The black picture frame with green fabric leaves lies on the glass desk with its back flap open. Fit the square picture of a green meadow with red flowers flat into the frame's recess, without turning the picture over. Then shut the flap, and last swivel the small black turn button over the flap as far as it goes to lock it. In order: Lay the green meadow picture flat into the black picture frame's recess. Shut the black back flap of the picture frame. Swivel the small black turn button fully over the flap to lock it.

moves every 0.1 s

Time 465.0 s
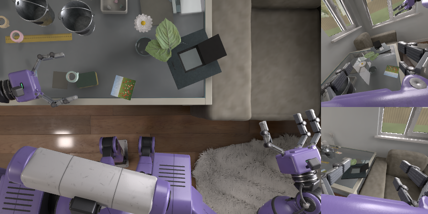C588 R602672244477521595597514521128e577707128 L436689276594522528526511404129e335707194

hold
R500498500 L500497500
R500492500e500491498 L500492500e499490499
R500485499e501482496 L500484500e498481498
R500479499e502476495 L500478500e498475499
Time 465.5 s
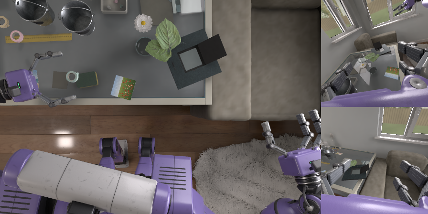C588 R602667244477521595597514521128e578703127 L436684276594522528526511404129e334703194

R500474500501500500500e504474496 L500474500e498473500
R500473500e504474497 L500473500501500500500e498473500
R500476500e503476498 L500476500e498475500
R500478500e503479499 L500479499e499478500
R500480500e502481499 L500481500e500480500
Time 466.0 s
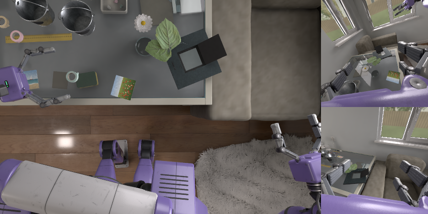C588 R602653244477520595597514521128e580689126 L436670276594521528526512404128e333689195

R500480500e502480499 L500480500e500480500
R500480500e502480498 L500480500e500479500
R500482500e502481499 L500482500e500480500
R500483500e502481499 L500483501e500480500
R500485501499500500500e501482499 L500485501499500500500e501481499
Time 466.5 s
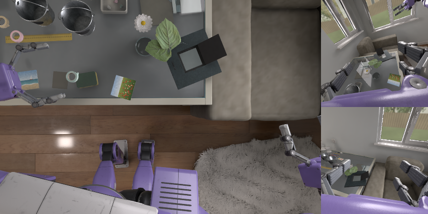C588 R602643244477520595597514521128e581679125 L436660277594521528526512404128e333678195

R500491501e500486499 L500492500e501486497
R500498501
L500501500
hold
hold
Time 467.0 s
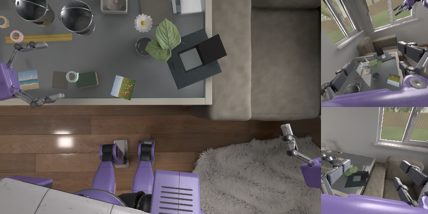C588 R602642244477521595597514521128e581675125 L436659277594522527526511404128e334674194

hold
L500500500
L500501500501500501500
L501504499503501502500
L503508499506503504500
L505511499509504506500
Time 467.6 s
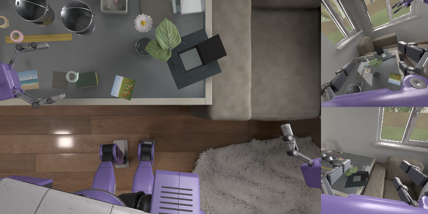C588 R602642244477521595597514521128e581675125 L437661276593523527523516404128e334675194

L505514499512505508500
L506518498514506509500
L507521498517507511500
L508524497519509512500
L509526497521511513500
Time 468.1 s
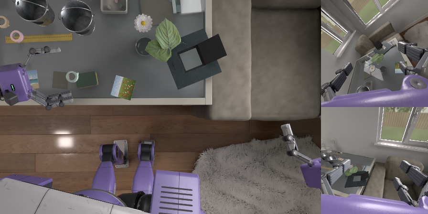C588 R602642244477521595597514521128e581675125 L440671275591533523505547412128e336678197

L510529497524512515500
L510530497526514516500
L509532496527517517500e507509512
L509533496528519518500e508510513
L510533497530520518500e508509514
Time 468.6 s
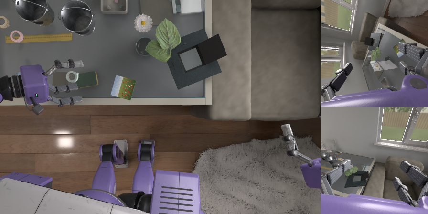C588 R602642244477521595597514521128e581675125 L446688274585550518465578449128e339683203

L510533497531522519500e508508515
L509533497531525519500e509508516
L508532498532527520500e509507516
L508532499532528520500e510508516
L508530499532530520500e511508517
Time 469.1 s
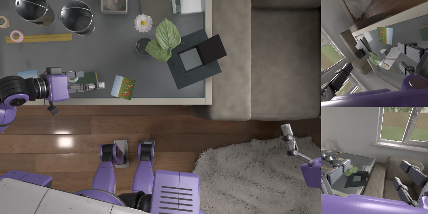C588 R602642244477521595597514521128e581675125 L451707272571569517430567524128e344688211

L507528500532532521500e511507518
L506525501532533521500e512506518
L506522502530533521500e512506518
L506519503529533521500e513506518
L506517504529534521500e514504518
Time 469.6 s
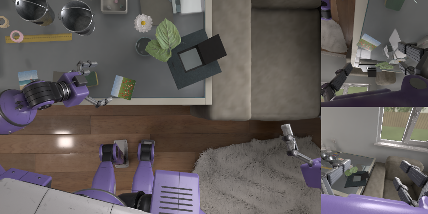C588 R602642244477521595597514521128e581675125 L455720273552582523452506587128e351692221

L505514505527534522500e513504517
L505511506526533522500e514504517
L505508507525531521500e513503516
L506505506523530521500e512503516
L505503506521529521500e513502515
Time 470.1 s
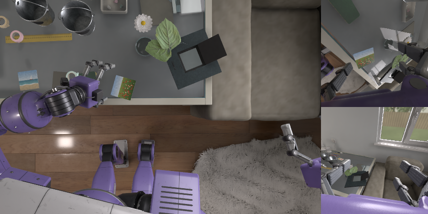C588 R602642244477521595597514521128e581675125 L458726277536586538519454587128e357693230

L505501507520527520500e512501514
L505499506518525519500e511501513
L505498505517523519500e511501512
L505497505516521518500e510500511
L505496505514519516500e509500510
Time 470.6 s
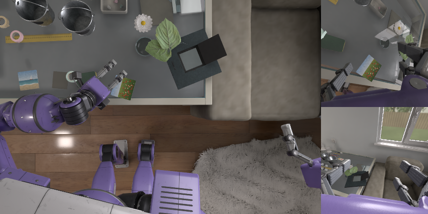C588 R602642244477521595597514521128e581675125 L460725280525581552571448547128e363694237

L504495504512516514500e508500509
L504495504510513513500e507500509
L504496503509511511500e506500506
L503497502507509509500e504500504
L502497501505507507500
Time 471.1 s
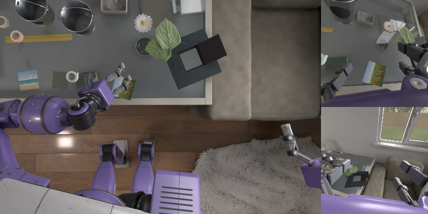C588 R602642244477521595597514521128e581675125 L463723282521576561590461518128e367693241

L501498501504505505500
L501499501
L500500500501501500500
hold
hold
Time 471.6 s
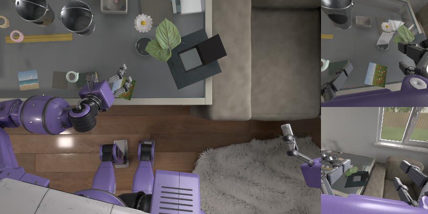C588 R602642244477521595597514521128e581675125 L463723282521574563593464512128e367692241

hold
L500503500500500500460
L500506500500500500460
L500510500500500500460
L501512499
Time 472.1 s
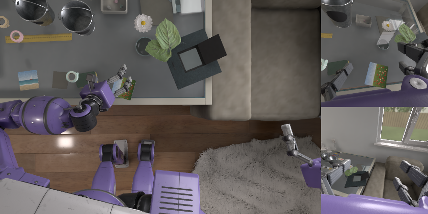C588 R602642244477521595597514521128e581675125 L463726282521574564593464512124e367693240

L501513499
L500513499500500500460
L500513499500500500460
L500513499500500500460
L500513499500500500460
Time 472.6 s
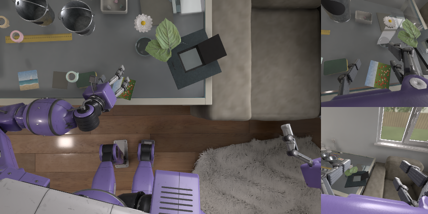C588 R602642244477521595597514521128e581675125 L463733281521574563593464512084e367696237

L500513499500500500460
L500512500500500500460
L500512500500500500460
L500510499500500500466
L500509499
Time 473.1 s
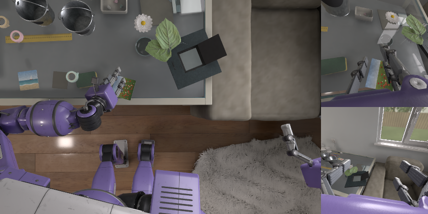C588 R602642244477521595597514521128e581675125 L463739281521574564593464512036e366698235

L500509500
L501510499
L504508491
L509508482
L514509473
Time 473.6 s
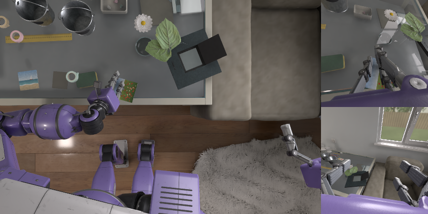C588 R602642244477521595597514521128e581675125 L466741277521573565592463512014e368701233

L515508469
L515508470
R500500500 L513508475
L508508484
hold
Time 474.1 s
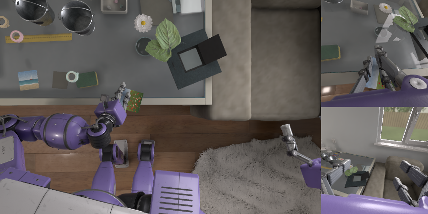C588 R602642244477521595597514521128e581675125 L471741267521573565592463512014e375708230

L501508496
hold
L501506496
L501498495
L501490495
L501486495501499497500
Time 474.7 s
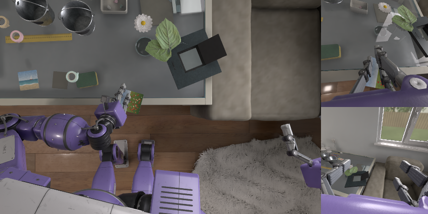C588 R602642244477521595597514521128e581675125 L472738265521574564592463512014e376709231

L501490492503497492503
L501497489505495488500
L501500486506494485504
L502501485506494485500
L502501485506494485506
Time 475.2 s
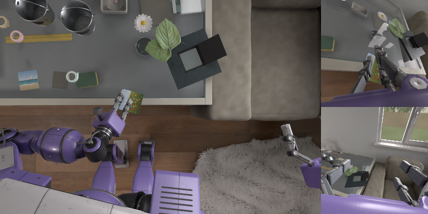C588 R602642244477521595597514521128e581675125 L473736259531561573579441516014e371712218

L502501485506494485500
L501501484507494485507
L501501484507494485500
L502501484506494485500
L502501485506494485500
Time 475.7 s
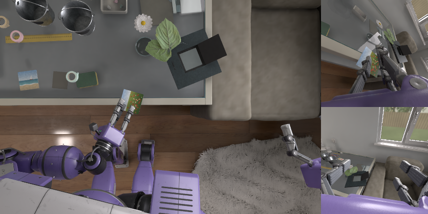C588 R602642244477521595597514521128e581675125 L474737250537542583557419516021e367716198

L502501485506494485504
L501501485506494485500
L501501485506494485500
L501502486506494485500e505505479
L501504488506494485506e507505484
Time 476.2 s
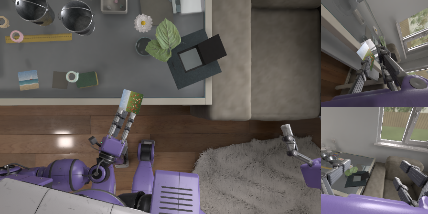C588 R602642244477521595597514521128e581675125 L474738242536521591530405510027e368718182

L501509491506494485500e510506486
L501513493506494485504e512507489
L500517495506494485500e514508493
L499518498506494486500e515508497
L500517501504496490500
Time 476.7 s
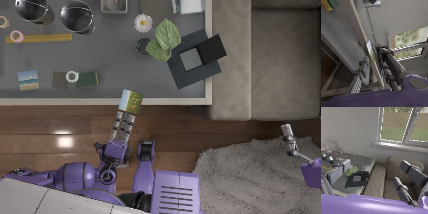C588 R602642244477521595597514521128e581675125 L474746239528501596503400501035e375722177

L500514502502498495500
L500507501
hold
L500501500499500500500
hold
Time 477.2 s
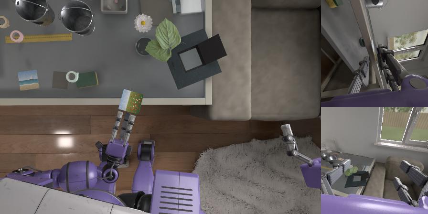C588 R602642244477521595597514521128e581675125 L475749239527500596500400500035e377723178

L500500501500500500493
L502500506500499500500
L504500512500499500485
L505500513500499500500
L504500512500499500500
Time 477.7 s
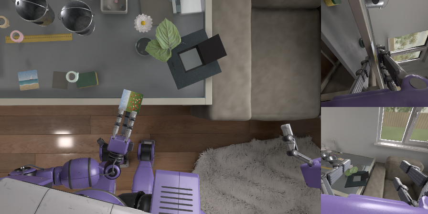C588 R602642244477521595597514521128e581675125 L476749244526500597500400500020e379724179

L503500508
hold
hold
L499500499500500500480
hold
hold
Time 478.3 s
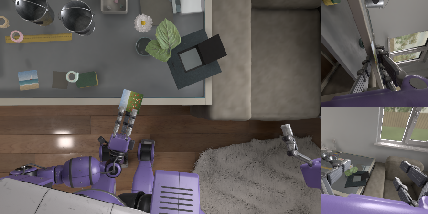C588 R602642244477521595597514521128e581675125 L476749245526500597500400500019e380725180

hold
hold
L500500500
hold
hold
R499509505498501504493 L500488500499501501500
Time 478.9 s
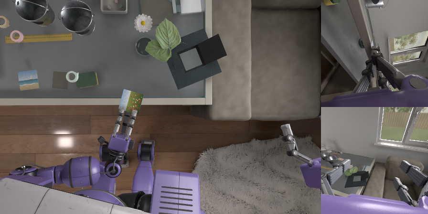C588 R602642244477521595597514521128e581675125 L476749245526500597500400500000e380725180

R498519510495503507481 L501476501498502502500
R497526515493505510500 L505472504497503502500e491496505
R496531517492505513471 L510472509497505503500
R496535518491505514500 L519474518494509505500
R497535519491506514488 L528477526492512507500e503501531
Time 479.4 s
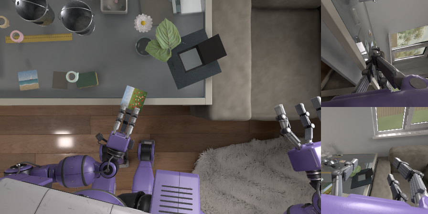C588 R600656252479528593593536510098e582672124 L481735250534509594506400507000e376723184

R497535519491506514500 L532478529492513507500e509502542
R496535519491506514483 L533479530492513507500e513500550
R496535518491506513500 L533479529491513508500e516496557
R496534518491506513483 L532479529491513508500e519491563
R496534518491506514500 L533481528491513508500e520486567
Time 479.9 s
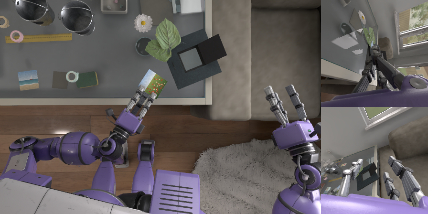C588 R598675263480538590580559493066e587665127 L499723266552529581523405519000e384722212

R496534518491505514483 L533484528491513508500
R497535518491505513500 L531490527490513508500
R496535518491506513483 L530495526490513508500
R496534518491506514500 L529498526491513508500
R496533519491506514484 L529500526491513507500
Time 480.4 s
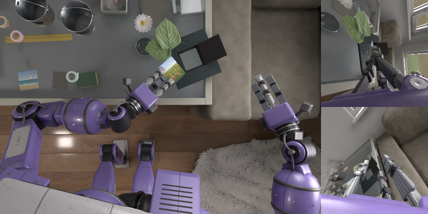C588 R596695273477547585560575474037e595661137 L516718281563549560543413526000e395708244

R497534519491506514500 L529501526490513507500
R496534518491505513484 L528501526490512508500
R496534518491505513500 L528500527491512508500
R496534518491506514482 L527501525491512507500
R496534518491506514500 L522501521492510506500
